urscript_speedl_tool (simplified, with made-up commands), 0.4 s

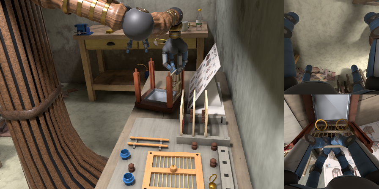R 146 470 1220, 1 100 -1, 96 -1 28, 6, tips 0 -13 176, 11 -3 177, -2 12 177, -12 2 177. L -72 568 2072, 0 100 0, 62 0 -79, 195, tips 0 110 179, 110 0 179, 0 -110 179, -110 0 179. Camera 673, -3 44 90, 100 7 0

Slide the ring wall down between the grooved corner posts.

right: speedl(in_tool([-0.001, 0.000, 0.002, 0.00, 0.00, -0.02]), a=5)
right: rq_move(244)
right: set_thumb([0.008, -0.070, 0.050])
right: set_index([0.095, -0.054, 0.078])
right: set_middle([-0.030, 0.106, 0.088])
right: set_ring([-0.100, 0.051, 0.088])
left: speedl(in_tool([0.000, 0.000, 0.000, 0.00, 0.00, 0.00]), a=5)
left: rq_move(0)
left: set_thumb([0.000, 0.000, 0.000])
left: set_index([0.000, 0.000, 0.000])
left: set_middle([0.000, 0.000, 0.000])
left: set_ring([0.000, 0.000, 0.000])
